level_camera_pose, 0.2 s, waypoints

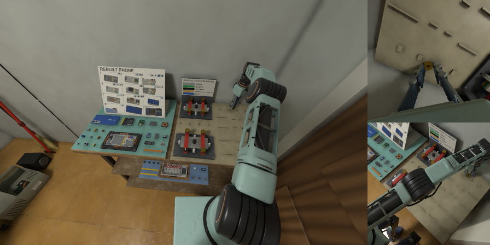R 355 620 700, -4 100 6, -81 0 -59, 26. Base. Head 0 49. Camera 638, 0 75 66, 100 0 0
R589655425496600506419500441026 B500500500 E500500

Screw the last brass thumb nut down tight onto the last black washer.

R588651425495600506421500438000
